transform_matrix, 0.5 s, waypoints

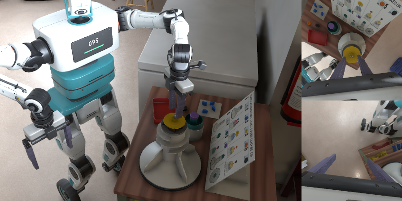R 357 -362 978, 0 0 -100, 0 100 0, 128. L 560 64 1062, 0 0 -100, 95 -32 0, 45. Base. Camera 1111 -636 1881, -53 54 -66, 70 71 2
right matrix: -1.000 0.002 0.001 0.357 0.002 1.000 -0.001 -0.362 -0.001 -0.001 -1.000 0.978; gripper: 0.128
left matrix: 0.317 0.948 -0.004 0.560 0.948 -0.317 0.003 0.064 0.001 -0.005 -1.000 1.062; gripper: 0.045
base: 0.000 0.000 0.000

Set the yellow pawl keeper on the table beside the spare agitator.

right matrix: -1.000 0.002 0.001 0.357 0.002 1.000 0.000 -0.362 -0.001 0.000 -1.000 0.978
left matrix: 0.317 0.948 0.001 0.560 0.948 -0.317 0.002 0.066 0.002 0.000 -1.000 1.022
